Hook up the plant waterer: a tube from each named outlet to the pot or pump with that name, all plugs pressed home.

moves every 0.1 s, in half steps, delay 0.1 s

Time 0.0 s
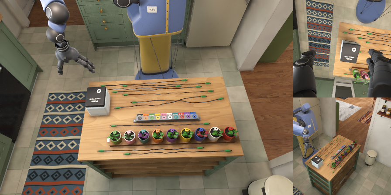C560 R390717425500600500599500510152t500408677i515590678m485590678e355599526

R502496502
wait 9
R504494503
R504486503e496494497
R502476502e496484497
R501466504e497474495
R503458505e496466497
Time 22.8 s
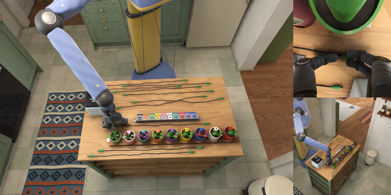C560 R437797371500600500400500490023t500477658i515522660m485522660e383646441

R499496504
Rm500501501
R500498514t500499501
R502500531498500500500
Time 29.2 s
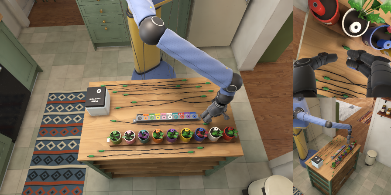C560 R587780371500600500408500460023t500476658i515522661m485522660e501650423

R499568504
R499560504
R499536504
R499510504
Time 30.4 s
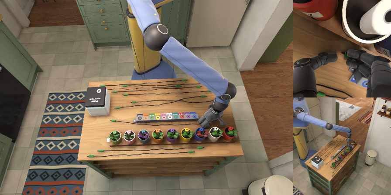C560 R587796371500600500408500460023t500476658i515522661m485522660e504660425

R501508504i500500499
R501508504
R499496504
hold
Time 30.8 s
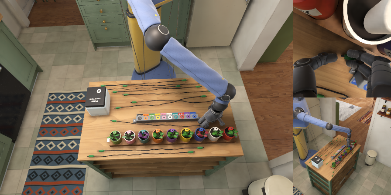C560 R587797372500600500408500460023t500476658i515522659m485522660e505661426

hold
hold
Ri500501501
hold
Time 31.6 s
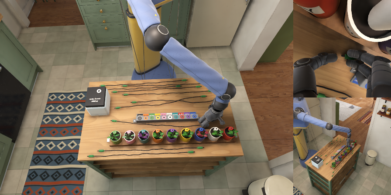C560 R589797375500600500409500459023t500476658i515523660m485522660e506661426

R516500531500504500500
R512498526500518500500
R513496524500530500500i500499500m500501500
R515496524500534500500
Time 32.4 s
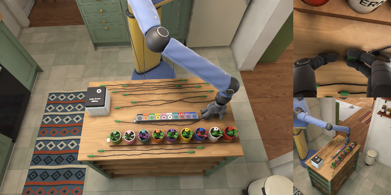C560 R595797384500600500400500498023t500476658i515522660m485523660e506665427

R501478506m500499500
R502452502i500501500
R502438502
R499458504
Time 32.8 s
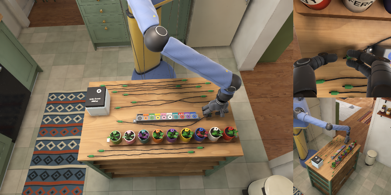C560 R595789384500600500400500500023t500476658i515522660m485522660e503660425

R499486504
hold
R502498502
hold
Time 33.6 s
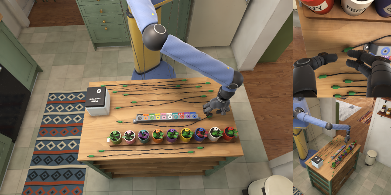C560 R595784384500600499400500503023t500476658i515522660m485522660e502657424

R510422501499540494500
R506430499499554492500
R497450493501562490500
R487480494505566493500
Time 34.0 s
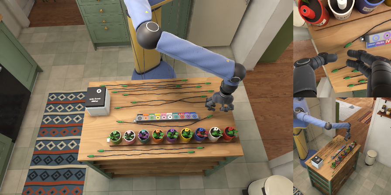C560 R596770383506600498411507546023t500476658i515522660m485522660e494654421

R479500493507568497500
R474522496506568501500
R470540498505566505500
R471554502505558509500
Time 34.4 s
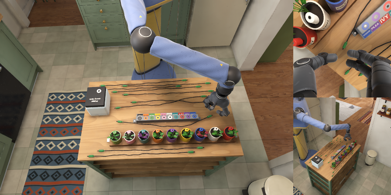C560 R590775381505600500441503580023t500476658i515522660m485522660e489661421

R479562505503546508500
R489558505501530508500
R495542503499514504500
R499524504498504502500
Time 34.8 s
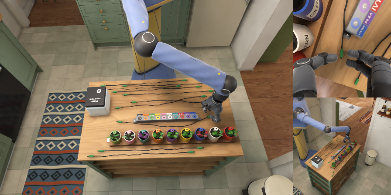C560 R587787382500600501462499593023t500476658i515522660m485522660e493669424

hold
hold
hold
R501496504
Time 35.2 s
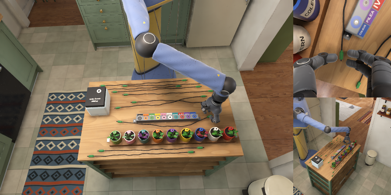C560 R587789382500600500462500593023t500476658i515522660m485522660e493670424

R501500504
R501504504
R501508504
R501508504
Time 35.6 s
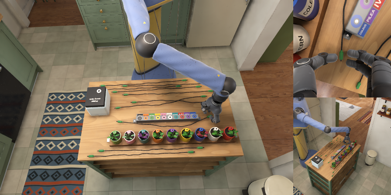C560 R587790382500600500462500593023t500476658i515522660m485522660e494670424

R501508504500498500500
R503508505
R503508505
R503508505
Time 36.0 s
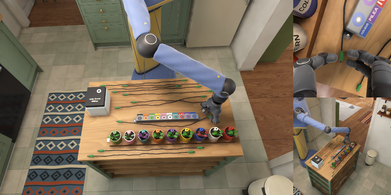C560 R588792382500600500461500592023t500476658i515522660m485522660e495672425

R501508504
R501508504
R502508502
R502508502
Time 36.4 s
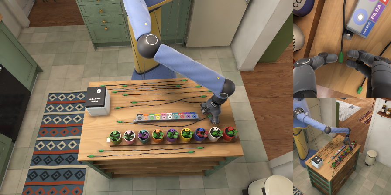C560 R588795382500600500461500592023t500476658i515522660m485522660e496673426

R500506502
R499506504
R499508504
R499508504
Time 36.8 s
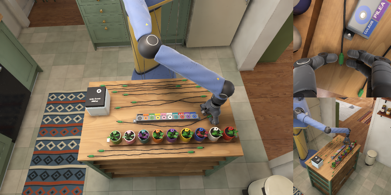C560 R588798382500600500461500592023t500476658i515522660m485522660e496675426

R500508502
R500496502
Rt500500501
hold
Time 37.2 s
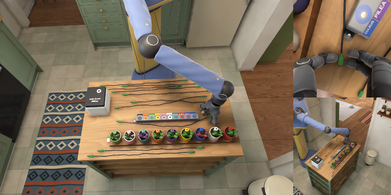C560 R588798382500600500461500592023t500476658i515522660m485522660e496675426

hold
hold
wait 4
Rt500504500i500496500m500496500
Rt500505500i500495500m500495500
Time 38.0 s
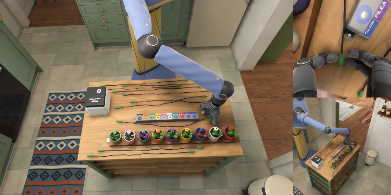C560 R588798382500600500461500592020t500478659i515521660m485520660e496675426

R499496504i500495500m500495500
Rt500504500i500495500m500495500
Rt500503500i500495500m500495500
Rt500503500i500495500m500495500
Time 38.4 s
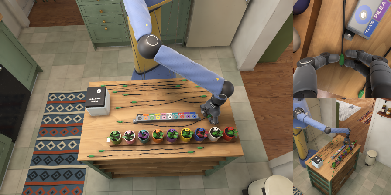C560 R588798382500600500461500592011t500482659i515516660m485515660e496675426

R501498504t500498500i500495500m500500499
Ri500495500m500501499
Ri500495500
Ri500495500
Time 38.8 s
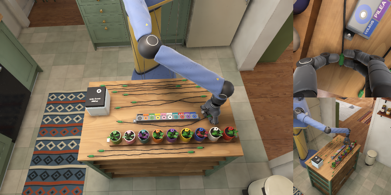C560 R588798382500600500461500592009t500481659i515510660m485515660e496675426

Ri500498500
Rt500510495i500494496m500493497
Rt500519490i500488492m500486493
Rt500524484i500482487m500481489
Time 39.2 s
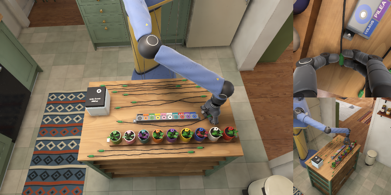C560 R588798382500600500461500592005t500483658i515508660m485514659e496675426

Rt500522486
R499498504i500481488m500482490
R499500504
Rt500521486
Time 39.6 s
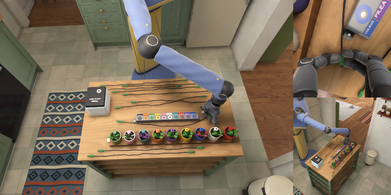C560 R588798382500600500461500592003t500485657i515508659m485513659e496675426

Rm500482490
hold
hold
R500496502
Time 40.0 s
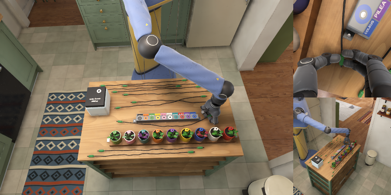C560 R588798382500600500461500592003t500485657i515508659m485513659e496675426

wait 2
R501498504
Rt500522485m500481489
Rt500519488i500485491m500484491
Rt500509495i500496497m500493496
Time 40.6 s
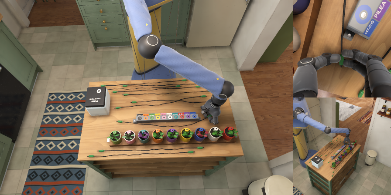C560 R588798382500600500461500592003t500485657i515508659m485513659e496675426

Rt500499500i500507500m500502500
Rt500497501i500509501m500504500
Rt500496501i500510501m500504500
R499498504
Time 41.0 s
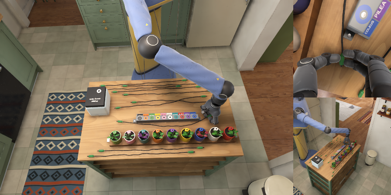C560 R588798382500600500461500592009t500483658i515514659m485516660e496675426

Rt500498501i500502500
Rt500498501m500499500
R498496502m500499500
Rt500501500i500499500
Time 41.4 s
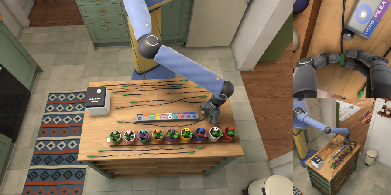C560 R588798382500600500461500592014t500480659i515518660m485517660e496675426

R498496502t500505500i500495500m500495500
hold
Rt500501500i500495500m500495500
Rt500498500i500495500m500501500
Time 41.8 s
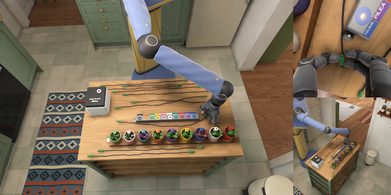C560 R587797382500600500461500592008t500484659i515514660m485515661e495674426

Ri500495500
Ri500495500
Rt500502499i500500499m500497499
Rt500512493i500493495m500489495
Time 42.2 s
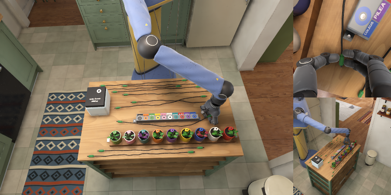C560 R587797382500600500461500592009t500481659i515509660m485516660e495675426

Rt500520488i500487491m500483491
Rt500523484i500483489m500480488
R499500504t500521486
R499502504m500481489
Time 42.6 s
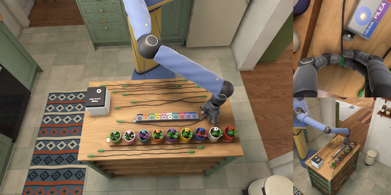C560 R587798382500600500461500592002t500486657i515509659m485513660e495675426

Rt500518489i500485492m500483491
hold
Rt500520488i500483491m500481490
Rt500521486i500482489m500480488
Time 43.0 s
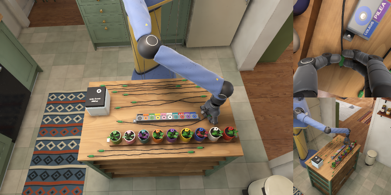C560 R587798382500600500461500592002t500486657i515509659m485513660e496675426

hold
R501484504496500497500
R501462504493500493500
R497430504487494490500t500520487i500483490m500481489
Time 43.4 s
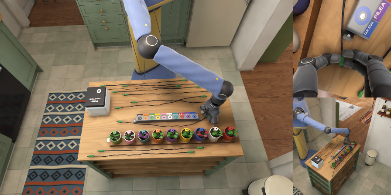C560 R588794382502600498461503592002t500486657i515509659m485513660e491673425

R495406507482486487500t500518489i500485491m500483491
R485394506473470488500t500517490i500486492m500484491
R473394504465456489500t500518489i500484491m500482491
R454412499459450492500t500521486i500482489m500480488
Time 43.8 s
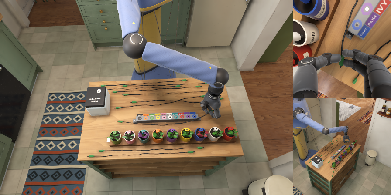C560 R585776382512598482447521582002t500486658i515509660m485513660e470661419

R430434492454448496500t500522485i500481488m500479488
R409452489449448501500m500479487
R394464489447454507500e355470512
R386474492446462513500
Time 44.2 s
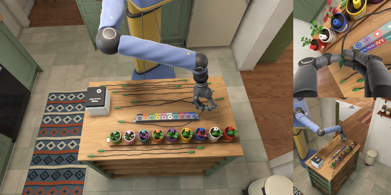C560 R569762380525586455423546544002t500486658i515508660m485513661e439653419

R384482494449472517500
R381490495455482520500
R383494498459492520500
R381498501460502523500e428498524
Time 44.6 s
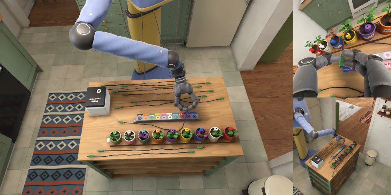C560 R543758377526569432411544511002t500486658i515508660m485513661e416651425

R380502503464510523500e449494517
R386506506467518522500e468502512
R385510510467524520500e485510506
R385514514467526522500e500518502
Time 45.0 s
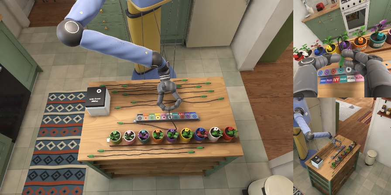C560 R514758378506549413405531511002t500486658i515508660m485513661e407651428

R385520514466526525500e506532501
R389528515466526529500e514546500
R389540517467524534500
R406546509471522536500
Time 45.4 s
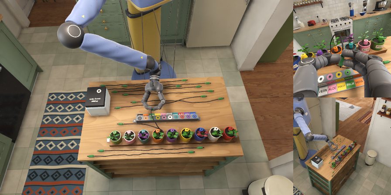C560 R491763380485529405404517521002t500486658i515508660m485512661e408659429

R427550500473520535500
R455548492478516525500
R480538487484512516500
R495522491489508507500
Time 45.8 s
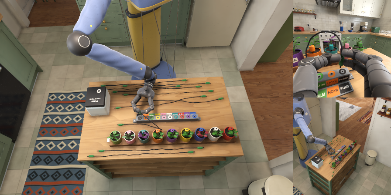C560 R476773379469507405405501531002t500486658i515508660m485512661e415672429

R500508500t500521486i500483489m500481488
Rt500518489i500486492m500483491
Rt500517490i500487492m500484491
hold
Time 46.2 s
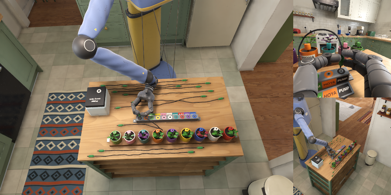C560 R476775378467503406406500533002t500486658i515508660m485513661e416674429

hold
R502498500
R502498498
hold
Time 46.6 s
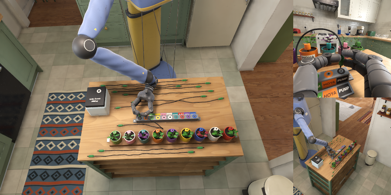C560 R476775378467503406406500533002t500486658i515508660m485513661e416674429

R502496502
hold
hold
hold
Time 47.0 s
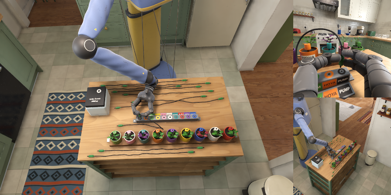C560 R476775378467503406406500533002t500486658i515508660m485513661e416674429

hold
R500500502500500502500
R500504502499500504500
R498506502499500506500
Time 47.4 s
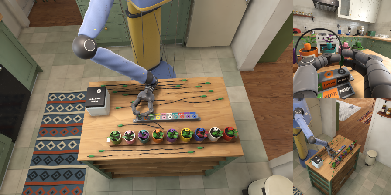C560 R476775378467503406406499533002t500486658i515508660m485513661e417675429

R498508502501500506500
R498508500501500506500
R498506500
R500506500499498504500
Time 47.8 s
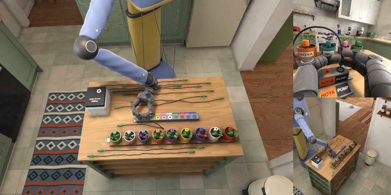C560 R475778377466502406406495533002t500486658i515508660m485513661e418676429

R502508502
R501508504
R499506504
R500506502t500519488i500485491m500482490
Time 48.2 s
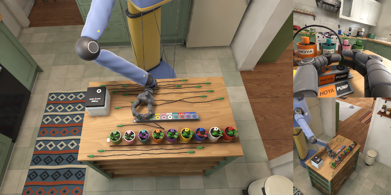C560 R475780377467501406406494533002t500486658i515508660m485513661e420677429

Rt500521486i500483489m500480488
Rt500523484i500481488m500479487
Rm500478487
hold
